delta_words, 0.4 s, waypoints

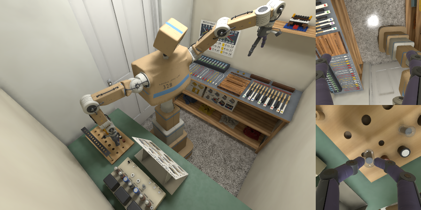R -415 1129 613, 0 100 0, -18 0 98, 14, tips 0 -14 145, 0 16 145. L 590 531 908, 0 100 0, -79 0 -62, 126, tips 0 75 146, 0 -74 147. Base. Camera 1227, -5 74 67, 100 7 0

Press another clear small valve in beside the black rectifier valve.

R right 77 up 39 near 122 ccw 4 close 14t500521489i500468483 L near 1 B500500500
